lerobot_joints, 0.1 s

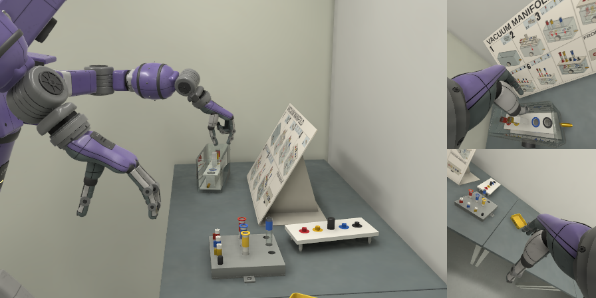R joints 37 147 -29 143 70 -12 69, 362 -323 240, 0 0 -100, 100 0 0, 96, tips 15 -12 123, 21 106 124, 4 106 125, -13 107 122. L joints 106 73 -81 90 66 -57 36, 578 432 162, 1 0 -100, -98 -21 -1, 15, tips 15 -25 125, 15 -68 126, 6 -43 74, -10 -40 65. Torso joints 419. Base. Camera 498 -1072 537, 5 96 -26, 100 -6 -2
{"right_j1.pos": 36.5, "right_j2.pos": 146.6, "right_j3.pos": -29.1, "right_j4.pos": 143.4, "right_j5.pos": 69.9, "right_j6.pos": -12.4, "right_j7.pos": 68.7, "right_grip.pos": 100, "right_thumb_x.pos": 14.9, "right_thumb_y.pos": -12.0, "right_thumb_z.pos": 123.1, "right_index_x.pos": 21.1, "right_index_y.pos": 105.6, "right_index_z.pos": 124.2, "right_middle_x.pos": 3.9, "right_middle_y.pos": 106.3, "right_middle_z.pos": 125.3, "right_ring_x.pos": -12.6, "right_ring_y.pos": 106.7, "right_ring_z.pos": 121.6, "left_j1.pos": 106.4, "left_j2.pos": 72.5, "left_j3.pos": -80.8, "left_j4.pos": 89.8, "left_j5.pos": 66.2, "left_j6.pos": -57.0, "left_j7.pos": 35.7, "left_grip.pos": 16, "left_thumb_x.pos": 15.2, "left_thumb_y.pos": -25.4, "left_thumb_z.pos": 124.8, "left_index_x.pos": 15.1, "left_index_y.pos": -67.8, "left_index_z.pos": 125.5, "left_middle_x.pos": 6.1, "left_middle_y.pos": -43.4, "left_middle_z.pos": 74.4, "left_ring_x.pos": -10.0, "left_ring_y.pos": -40.4, "left_ring_z.pos": 65.5, "t1.pos": 418.7, "forward.pos": 0.0, "left.pos": 0.0, "turn_left.pos": 0.0}

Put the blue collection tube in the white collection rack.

{"right_j1.pos": 36.6, "right_j2.pos": 147.0, "right_j3.pos": -29.2, "right_j4.pos": 143.4, "right_j5.pos": 70.2, "right_j6.pos": -12.0, "right_j7.pos": 68.5, "right_grip.pos": 100, "right_thumb_x.pos": 14.9, "right_thumb_y.pos": -12.0, "right_thumb_z.pos": 123.1, "right_index_x.pos": 21.1, "right_index_y.pos": 105.6, "right_index_z.pos": 124.3, "right_middle_x.pos": 3.9, "right_middle_y.pos": 106.3, "right_middle_z.pos": 125.3, "right_ring_x.pos": -12.6, "right_ring_y.pos": 106.7, "right_ring_z.pos": 121.6, "left_j1.pos": 108.5, "left_j2.pos": 69.0, "left_j3.pos": -83.6, "left_j4.pos": 93.6, "left_j5.pos": 64.4, "left_j6.pos": -57.6, "left_j7.pos": 39.1, "left_grip.pos": 16, "left_thumb_x.pos": 15.4, "left_thumb_y.pos": -25.3, "left_thumb_z.pos": 124.8, "left_index_x.pos": 14.5, "left_index_y.pos": -67.1, "left_index_z.pos": 125.4, "left_middle_x.pos": 5.7, "left_middle_y.pos": -43.7, "left_middle_z.pos": 74.0, "left_ring_x.pos": -10.0, "left_ring_y.pos": -40.7, "left_ring_z.pos": 65.2, "t1.pos": 418.0, "forward.pos": -0.1, "left.pos": 0.2, "turn_left.pos": 0.0}
